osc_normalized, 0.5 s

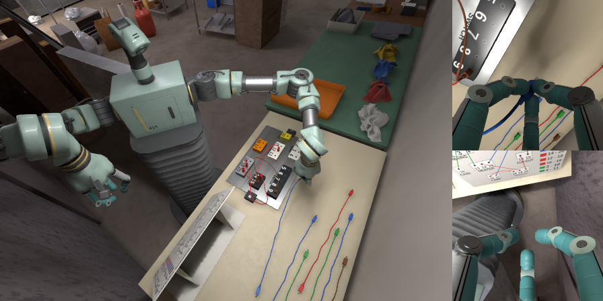R 437 -122 467, -1 0 -100, -1 -100 0, 23, tips 0 -20 147, 17 10 146, -17 9 146. L 433 508 162, -3 12 -99, -24 96 13, 9, tips 0 15 147, 11 0 143, -11 0 143. Base. Camera 762 154 947, -59 8 -80, 27 96 -10

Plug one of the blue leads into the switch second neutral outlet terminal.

[-0.001, 0.000, 0.000, 0.000, 0.000, 0.000, 0.68, 0.000, 0.000, 0.000, 0.000, 0.000, 0.000, 0.000, 0.000, 0.000, -0.173, -0.306, -0.052, -0.514, -0.062, -0.254, 1.00, 0.000, 0.000, 0.000, 0.000, 0.000, 0.000, 0.000, 0.000, 0.000, 0.000, 0.000, 0.000]
